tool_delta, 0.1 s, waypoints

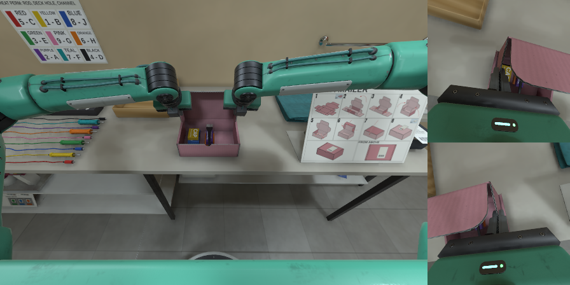R 88 353 486, 2 83 56, 100 2 -6, 2. L -129 355 483, -2 83 56, 100 -2 7, 2. Base. Head 0 47. Camera 534, 0 73 68, 100 0 0

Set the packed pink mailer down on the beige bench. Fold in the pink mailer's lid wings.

R456504515501539502498 L457498512498539498498 B500501500 E501500
